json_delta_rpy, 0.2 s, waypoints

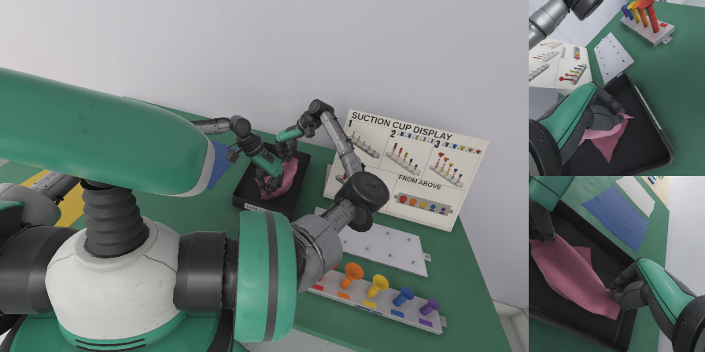R 603 -328 56, -4 -12 -99, 32 94 -13, 0, tips 15 37 125, 21 51 126, 4 50 126, -13 47 122, -28 49 109. L 430 -252 61, 1 -1 -100, 32 95 0, 0, tips 14 -39 125, 22 -52 126, 4 -52 126, -13 -47 122, -28 -49 109. Base. Camera -124 -155 619, 74 -11 -67, -5 -99 11

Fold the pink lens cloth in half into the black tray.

{"right": {"position": {"x": 1.3, "y": 8.3, "z": -15.1}, "rotation": {"roll": 4.3, "pitch": -1.7, "yaw": 0.0}, "thumb": {"thumb_x": 2.0, "thumb_y": 18.7, "thumb_z": -6.8}, "index": {"index_x": -1.2, "index_y": -10.7, "index_z": -4.0}, "middle": {"middle_x": 0.6, "middle_y": -5.6, "middle_z": -2.9}, "ring": {"ring_x": 0.0, "ring_y": 0.7, "ring_z": 0.0}, "little": {"little_x": 0.1, "little_y": 0.3, "little_z": 0.0}}, "left": {"position": {"x": 2.9, "y": 6.3, "z": -11.3}, "thumb": {"thumb_x": 3.2, "thumb_y": -21.7, "thumb_z": -8.5}, "index": {"index_x": -1.9, "index_y": 12.2, "index_z": -4.8}, "middle": {"middle_x": 0.4, "middle_y": 5.0, "middle_z": -2.3}, "ring": {"ring_x": 0.0, "ring_y": -0.6, "ring_z": -0.1}, "little": {"little_x": 0.5, "little_y": -0.2, "little_z": 0.0}}}
